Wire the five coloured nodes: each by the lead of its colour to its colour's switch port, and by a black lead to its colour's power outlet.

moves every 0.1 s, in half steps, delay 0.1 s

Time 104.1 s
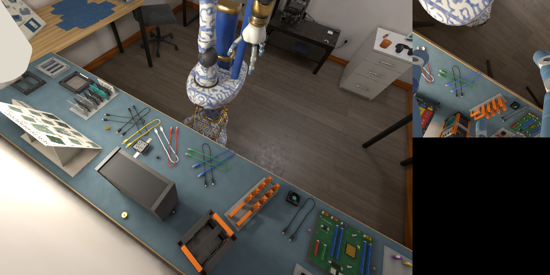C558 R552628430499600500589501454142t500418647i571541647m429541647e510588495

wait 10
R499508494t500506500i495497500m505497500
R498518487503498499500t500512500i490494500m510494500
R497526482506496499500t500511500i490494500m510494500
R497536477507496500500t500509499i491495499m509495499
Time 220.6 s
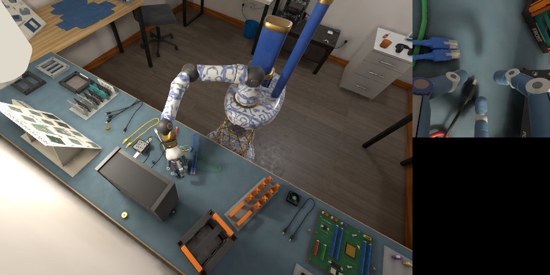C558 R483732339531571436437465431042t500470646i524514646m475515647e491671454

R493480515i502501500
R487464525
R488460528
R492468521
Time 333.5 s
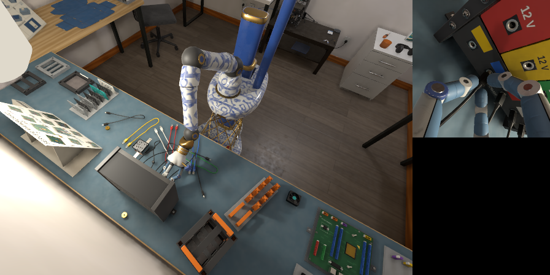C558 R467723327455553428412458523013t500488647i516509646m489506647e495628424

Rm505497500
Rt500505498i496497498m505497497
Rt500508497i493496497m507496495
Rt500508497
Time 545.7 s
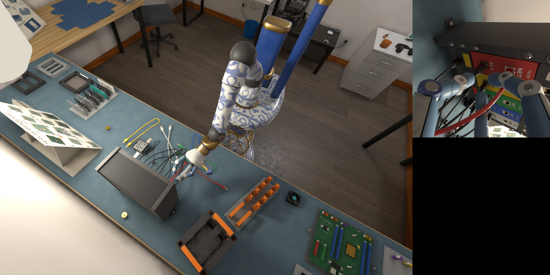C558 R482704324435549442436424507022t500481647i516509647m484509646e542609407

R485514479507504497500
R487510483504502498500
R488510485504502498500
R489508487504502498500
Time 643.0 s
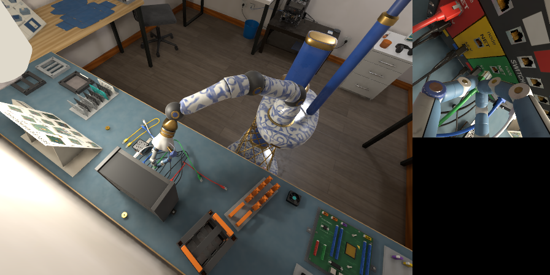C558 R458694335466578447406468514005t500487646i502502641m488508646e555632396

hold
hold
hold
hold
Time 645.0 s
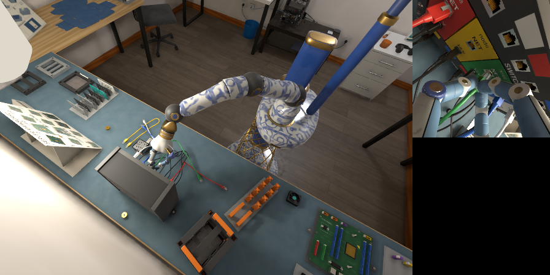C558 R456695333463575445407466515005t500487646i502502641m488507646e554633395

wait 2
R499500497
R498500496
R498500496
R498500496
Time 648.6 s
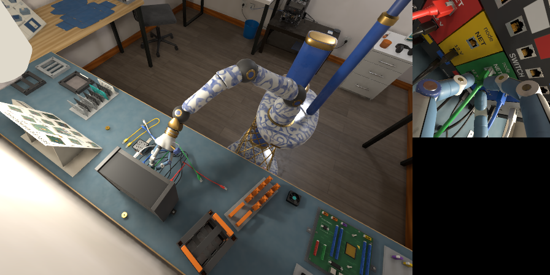C558 R456697334456554428412458523019t500481646i512507644m483509647e550632414

Rt500504500i499500502
Rt500505500i497498501m505498500
Rt500505500i496497500m505498500
Rt500505500i495497500m505497500
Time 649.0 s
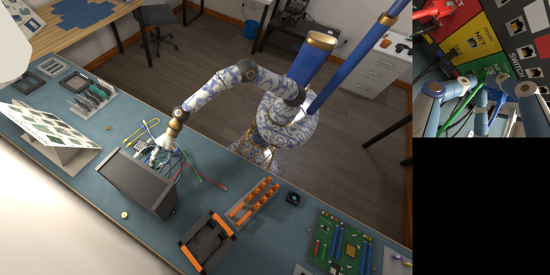C558 R456697334456554428412458523011t500487647i512507647m489506647e550632414

Rt500500499i495497500m505497500
Rt500505498i494497497m505497497
Rt500512494i486492491m514492491
Rt500518491i479488485m521488485
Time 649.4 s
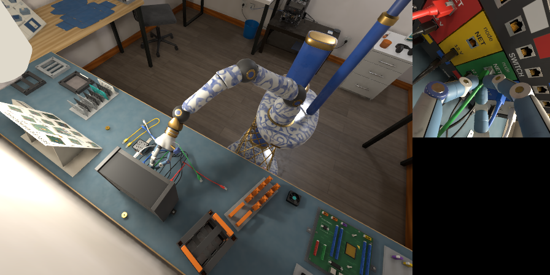C558 R456697334456554428412458523006t500488647i510506648m491505647e550632414

Rt500519490i477487484m522487484
Ri478487484
hold
hold
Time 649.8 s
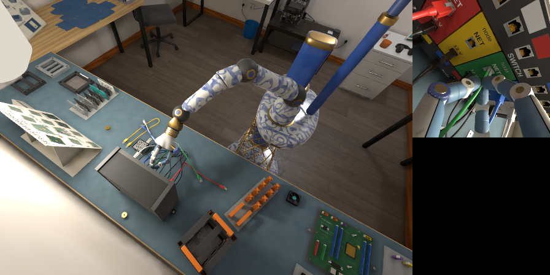C558 R456697335456553428412458523003t500491646i508505647m492506647e550632414

R501498498
R499494497
R499496494
R496500491
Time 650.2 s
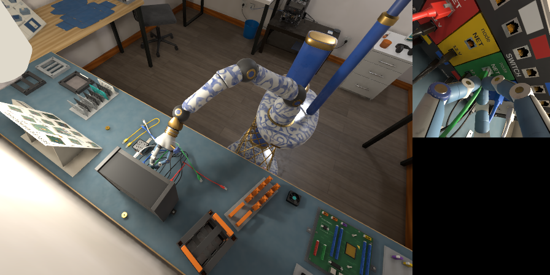C558 R456696335456554428412458523002t500491646i507504646m492506647e551631414

R496502488
R495504485
R493504484
R492504483
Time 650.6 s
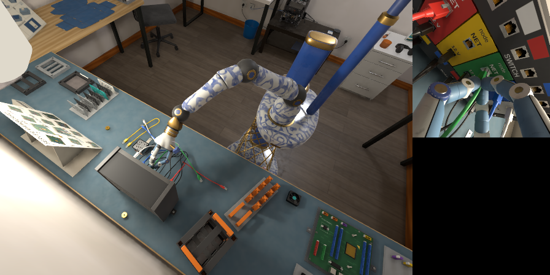C558 R456696334456554428412458523002t500490646i506504645m492506647e550632413

R491506480
R490506478
hold
hold
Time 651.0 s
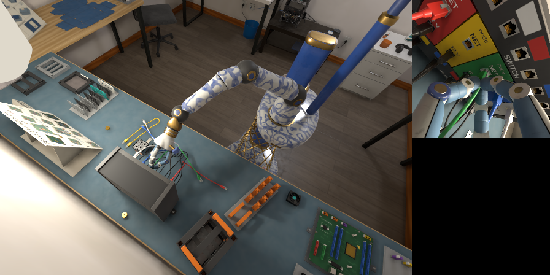C558 R455696333456554428412458523002t500490646i506503645m492505647e550633411

Rt500517491i482490488m521488485
Rt500515492i484491490m519489487
R493504484t500512494i488493493m516491490
Rt500508496i493496496m510494494
Rt500506497i496498497m508496495
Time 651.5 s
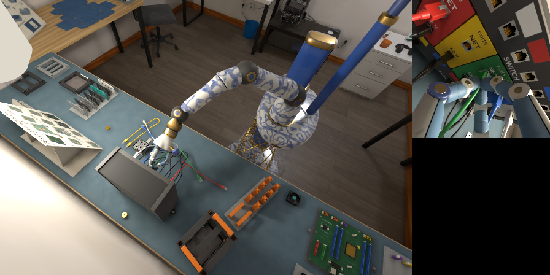C558 R455696333456554428412458523002t500489647i506503645m491504647e550633411

R498502492
R503500499
R504498505
R506498509t500507497i494496497m509495495
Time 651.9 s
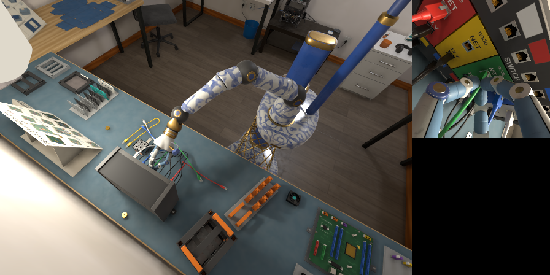C558 R456696333456554428412458523004t500489646i506504645m491505647e550632412

Rt500508497i493496497m511494495
Rt500509496i492495496m511493494
Ri491494494m512491492
Rt500510494i490493493m514491491
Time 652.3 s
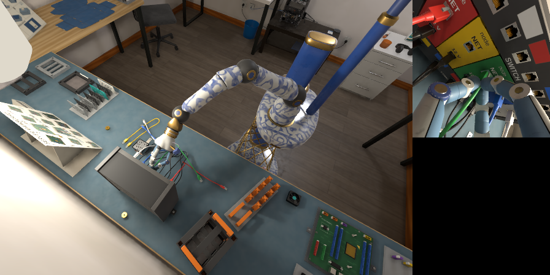C558 R456696333456554428412458523003t500490647i506504645m492506647e550631413

hold
R502498508t500506496i495496496m509494494
R504496512t500496499i504502500m498500498
R507490519t500490500i511506501m491503499
R514482527t500490501i512507502m490504500
R523472535t500493501
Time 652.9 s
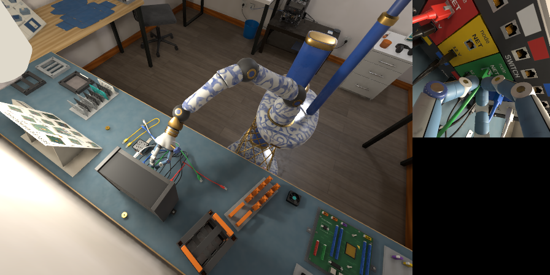C558 R457695336456554428412458523014t500483646i512507646m488507646e552629416

R530460547
R532448555
R532442555
R528446546t500501500
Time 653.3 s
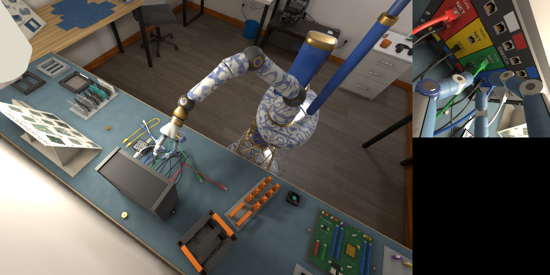C558 R463686346455554428412458523026t500479647i518511647m482511647e559618424

R522452532
R515462521
R508474514
R503488507
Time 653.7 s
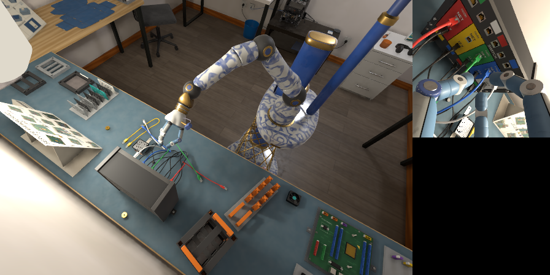C558 R468677352456554428412458523026t500480647i518511647m482511647e565612426

hold
hold
hold
B500496500
B499488500
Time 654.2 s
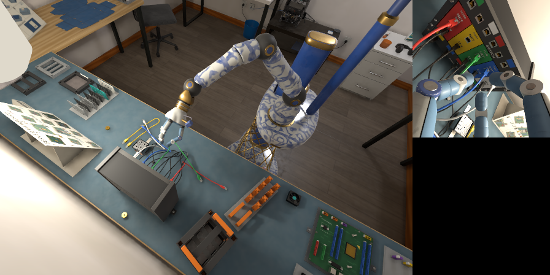C558 R468676353456554428412458523026t500480647i518511647m482511647e565612426

B498479500
B497471500
B497464500
B497459500
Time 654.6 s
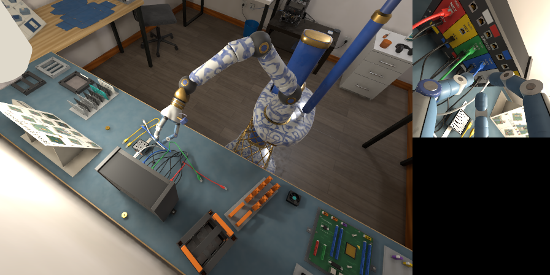C558 R460676358456554428412458523026t500480647i518511647m482511647e555612432

B496454500
B496452501
B496450501
B496451500
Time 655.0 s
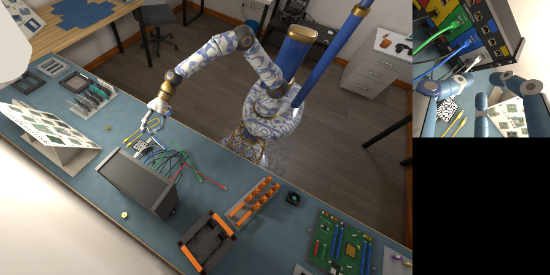C558 R443676368456554428412458523026t500480647i518511647m482511647e538612443

B496454500
B496457500
B496462500
B497468500
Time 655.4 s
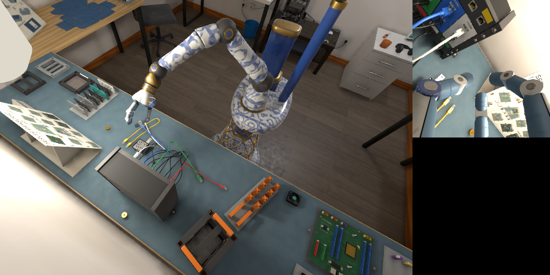C558 R427676378456554428412458523026t500480647i518511647m482511647e523612452

B498476500
B499484500
hold
hold
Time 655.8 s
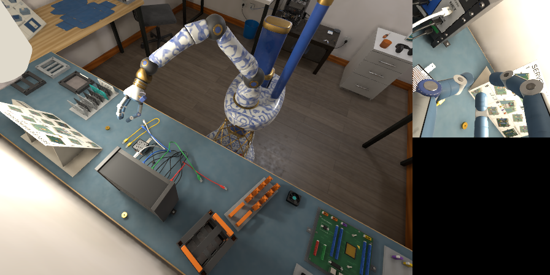C558 R419676383456554428412458523026t500480647i518511647m482511647e516612456

hold
hold
hold
R503504511
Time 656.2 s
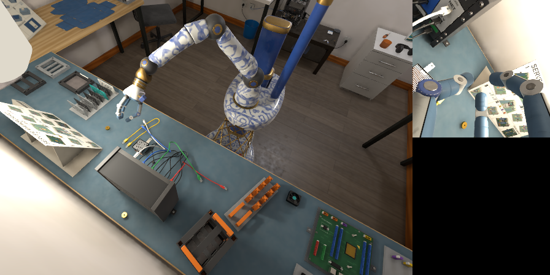C558 R419676383456554428412458523026t500480647i518511647m482511647e517612456

R504514524503502499500
R497536536504504498500
R490560539505506496500
R484586542507508497500
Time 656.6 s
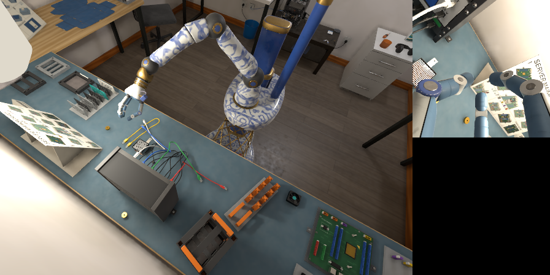C558 R420679387455555430412459523026t500480647i518511647m482511647e516612458

R478600543508508495500
R476610539508508495500
R473612533508508495500
R474606519507508497500
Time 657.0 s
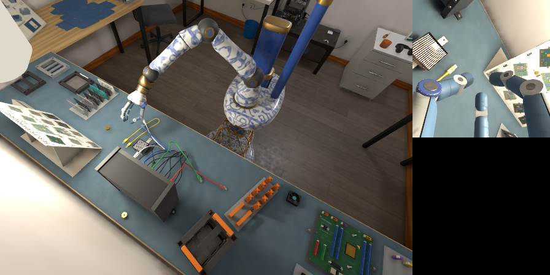C558 R415700396454560435412460526026t500480647i518511647m482511647e509621462

R475596503504506498500
R479578492
R484560488
R488542488502502501500
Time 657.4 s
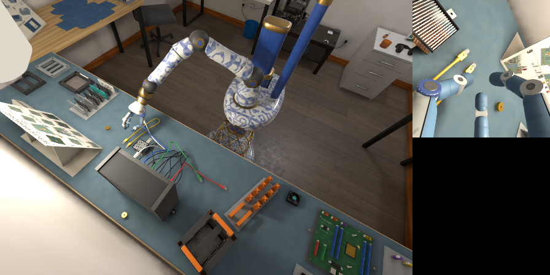C558 R409722397453563438412461528026t500480647i518511647m482511647e499637463

R492526490
R497514493
hold
hold
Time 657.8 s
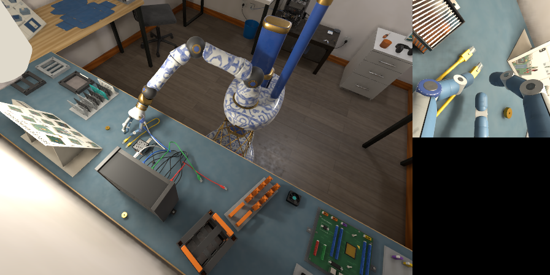C558 R408727396452563439413461528026t500480647i518511647m482511647e498640462

hold
R494504494501498498500
R489510487
R486518477501496498500
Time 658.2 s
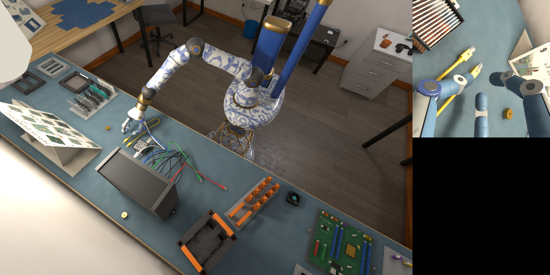C558 R407728394453563439412461528026t500480647i518511647m482511647e497641459

R484522476
R486526477500498500500
R489526484502498501500
R494524491
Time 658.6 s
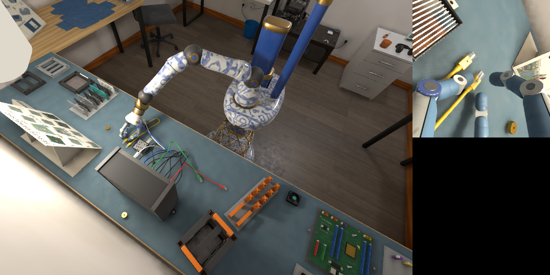C558 R404732390454564438411462526026t500480647i518511647m482511647e495646455

R498516496
R500508500
Rt500498500m500499500
R497506501500500500500
Rt500497501
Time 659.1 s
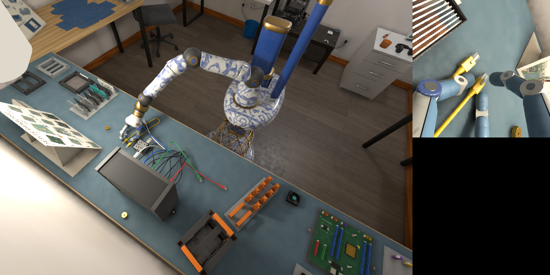C558 R404735389455564438411461525025t500481646i518511647m483511647e494649454

hold
Rt500500501i498498500m502498500
Rt500503501i496497500m504497500
Rt500503501i496497500m504497500
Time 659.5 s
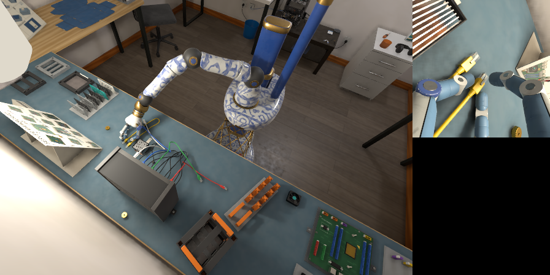C558 R404735389455564438411462525021t500482646i517509647m484509647e494649454

R497504501t500504501i495498500m504497500
Rt500500501i498499499m501499499
Rt500504498i493496496m507495496
Rt500509495i488493493m513492492
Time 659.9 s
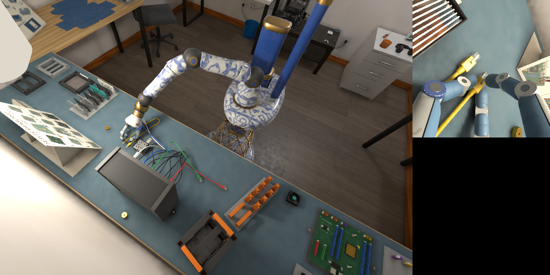C558 R404735389455564438411462525013t500485646i512507645m487508646e494649454

Rt500512494i486492492m515491491
Rm513490492
Rt500507497i498499500m507491496
Ri499499500m507490495
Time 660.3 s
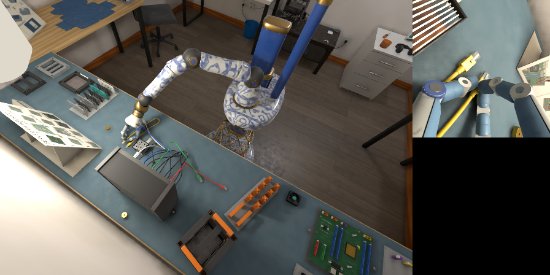C558 R403735389455564438411462525004t500487645i503502641m490509646e494650454

Ri501500500
hold
Ri500501500m507489495
R495494492t500505497i502501501m504491496
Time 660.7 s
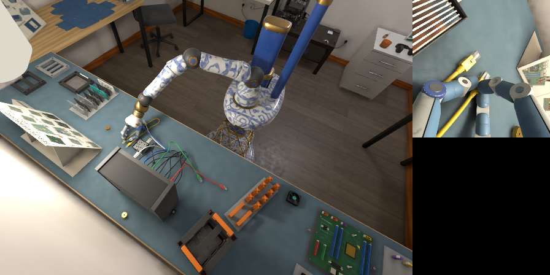C558 R403735389455564438411461525004t500487645i503502641m490509646e494650454

R490488482t500504498i503502502m503492497
R483482471500502500500
R475478461500504500500i502501501m504492497
R466476451500506500500t500507497i500499500m505491496
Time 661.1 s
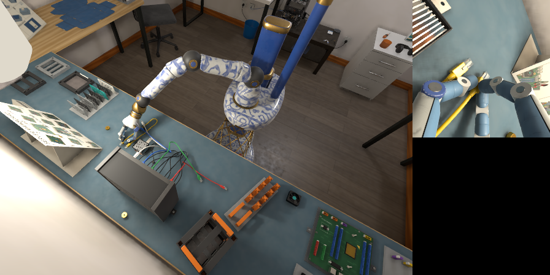C558 R400732384454564438411462526006t500486646i504502641m489508646e494650447

R461476441500510500500t500508496i498499499m507490495
R456470433500516500500
R454460430499520502500i498499499m508490494
R462446432501524503500t500510495i497499498m510489493
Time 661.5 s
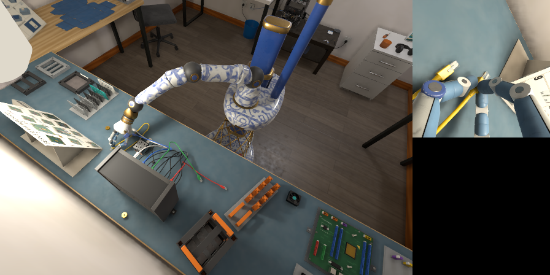C558 R391726371449564443414462535004t500486646i502501641m489508646e495657431

R470432442499524502500t500511495i496498498m511488492
R482414456499520502500m512488492
R492408471500516500500t500509496i499499500m509489494
R501404487500512500500t500507497i502501501m507490495
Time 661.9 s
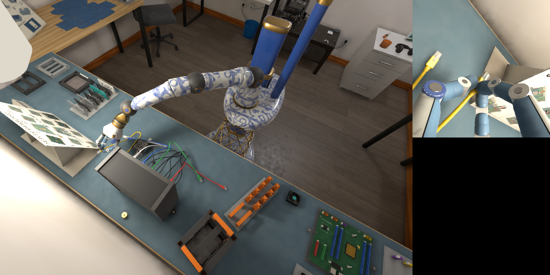C558 R386709362441564451420462547003t500486646i501501640m489508646e499656420

R506404499501508503500t500509496i500499500m509489494
R509402508t500507496i501500500m507490494
R512404515500502500500
R516406517
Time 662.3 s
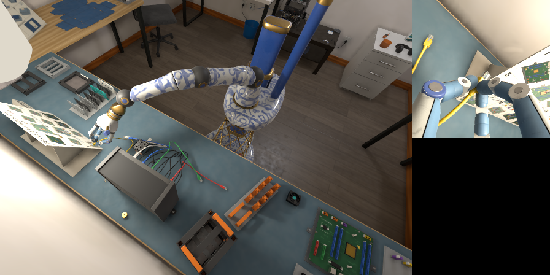C558 R388689363438564454423461550004t500486646i502501640m489507646e503643419

R518408520m506490495
R520410524
R521410527
R522410530
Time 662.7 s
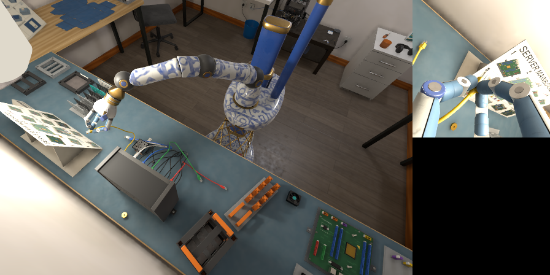C558 R392670368438564454423461550004t500486646i502501640m489507646e508631421

R523410531500498500500
R526412535t500506498i503502502m504492497
R526416535501496498500t500505498i504503503m503493498
R527416536t500507497i502501501m504492496
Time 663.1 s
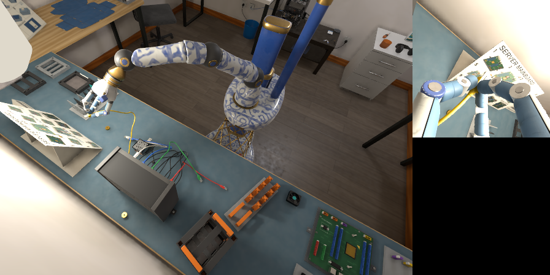C558 R398651375439564453422462549006t500486646i503502641m488507646e514621426

R529416537500496500500t500506498i502501502m504493497
R535416538500496500500t500507497i500500501m506492496
R539418540500494500500t500508496i499499499m508491495
R545426537501492498500t500509495i498498498m509490493
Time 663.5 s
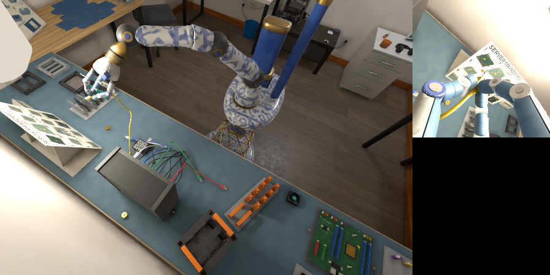C558 R405634383440563451421461547005t500486646i503502641m488507646e519613431

R552430534501490498500t500510495i497497497m511489492
R565438528500488500500t500511494i496498497m512487491
R576450521500488500500i496498498
R586464506500486500500i497499499
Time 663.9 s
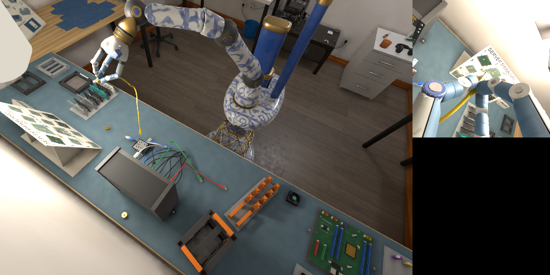C558 R418621389444563446417461541003t500487645i501500640m489507646e530602437

R590478492501486498500
R592490484501486498500
R592496476501486498500
R590500468501486498500
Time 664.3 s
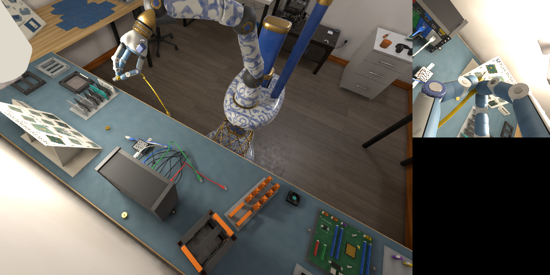C558 R438618386450563441414461532003t500487645i501500640m489507646e547593441

R587504462501488498500
R586506459501490498500
R584506455501490498500
R584506451501490498500
